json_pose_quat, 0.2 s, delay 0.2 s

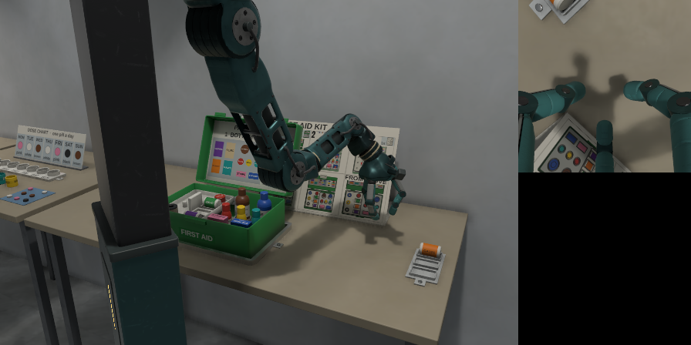R 540 79 892, 5 -12 -99, -83 54 -10, 45, tips 0 -31 152, 27 15 153, -27 16 152. Base. Camera -227 -761 1391, 41 85 -33, 90 -44 -3
{"arm": {"position": [0.540, 0.079, 0.892], "rotation": [0.008, 0.474, -0.878, 0.063], "gripper": 0.045, "thumb": [0.000, -0.031, 0.152], "index": [0.027, 0.015, 0.153], "middle": [-0.027, 0.016, 0.152]}, "base": [0.000, 0.000, 0.000]}

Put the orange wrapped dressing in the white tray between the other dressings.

{"arm": {"position": [0.593, -0.023, 0.901], "rotation": [-0.013, 0.344, -0.937, 0.066]}}
